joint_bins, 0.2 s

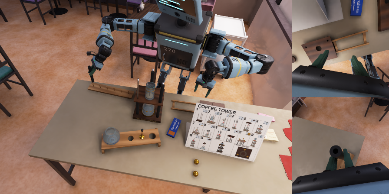R joints 113 79 -98 111 -134 72 -97, 527 -521 161, 48 -42 -77, -65 -76 0, 20. L joints 130 67 -103 133 93 -85 51, 378 279 190, 2 0 -100, -25 -97 0, 72. Torso joints 412. Base. Camera 1260 225 993, -62 -24 -74, -41 91 5

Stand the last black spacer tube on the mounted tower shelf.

135 125 136 137 138 131 110 23 128 128 128 128 128 128 128 167 128 128 128 128
